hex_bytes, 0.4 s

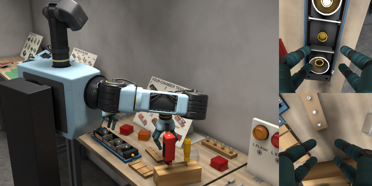R 111 701 1298, 0 100 0, 99 0 12, 30, tips 18 -23 131, 19 23 131, -19 23 131, -19 -24 131. L -182 724 1521, 0 100 0, -73 0 -69, 50, tips 19 33 131, 19 -33 131, -19 -33 131, -19 33 131. Base. Camera 1666, 0 33 94, 100 1 0

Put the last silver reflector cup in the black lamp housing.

8037FC7FF800800800B9D8008008008008008008008008008008008003807CA7DE7EB80467F8EC800800800800800800800800800800800800800800800
